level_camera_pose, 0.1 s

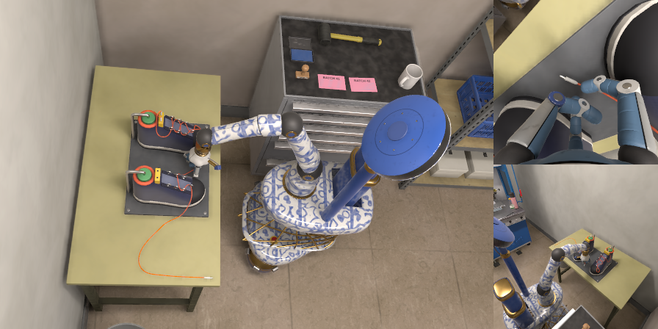R 108 1927 914, -7 100 -4, -90 -8 -43, 26, tips 0 28 102, 15 8 133, -16 9 133. Base. Camera 1962, 15 89 44, 99 -17 0
R527982478493600496410492457026t500500500i500500500m500500500 B500500500

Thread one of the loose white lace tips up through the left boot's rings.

R528985479493600496410492457027t500500501
